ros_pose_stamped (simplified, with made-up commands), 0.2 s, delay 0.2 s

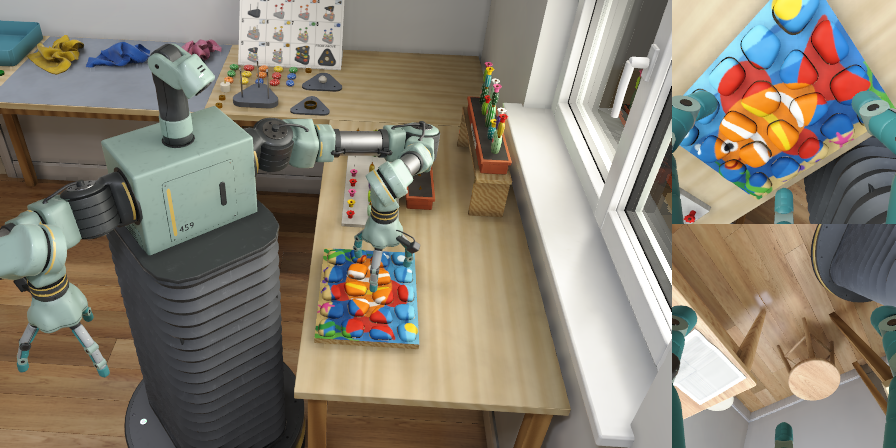R 279 -359 262, 0 0 -100, 17 99 0, 142, tips 0 -82 147, 71 41 147, -71 41 147. L 339 317 149, 0 0 -100, 62 -78 0, 118, tips 0 68 147, 58 -33 148, -58 -33 147. Base. Camera 1162 -453 1181, -61 48 -63, 60 80 2
right_pose: {position: {x: 0.2792, y: -0.3586, z: 0.2622}, orientation: {x: 0.086, y: 0.996, z: 0.000, w: 0.000}}
right_gripper: {position: 0.1421}
right_thumb: {thumb_x: 0.0000, thumb_y: -0.0818, thumb_z: 0.1467}
right_index: {index_x: 0.0707, index_y: 0.0408, index_z: 0.1467}
right_middle: {middle_x: -0.0707, middle_y: 0.0408, middle_z: 0.1467}
left_pose: {position: {x: 0.3386, y: 0.3172, z: 0.1487}, orientation: {x: -0.944, y: -0.331, z: -0.003, w: 0.000}}
left_gripper: {position: 0.1177}
left_thumb: {thumb_x: 0.0000, thumb_y: 0.0675, thumb_z: 0.1475}
left_index: {index_x: 0.0577, index_y: -0.0332, index_z: 0.1475}
left_middle: {middle_x: -0.0576, middle_y: -0.0332, middle_z: 0.1471}
base: {forward: 0.0000, left: 0.0000, turn_left: 0.000}

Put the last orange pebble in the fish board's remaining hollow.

right_pose: {position: {x: 0.2792, y: -0.3584, z: 0.2623}, orientation: {x: 0.086, y: 0.996, z: 0.000, w: 0.001}}
left_pose: {position: {x: 0.3664, y: 0.3863, z: 0.2312}, orientation: {x: -0.769, y: -0.639, z: -0.001, w: 0.000}}
left_gripper: {position: 0.1419}
left_thumb: {thumb_x: 0.0000, thumb_y: 0.0840, thumb_z: 0.1463}
left_index: {index_x: 0.0708, index_y: -0.0407, index_z: 0.1463}
left_middle: {middle_x: -0.0709, middle_y: -0.0407, middle_z: 0.1469}
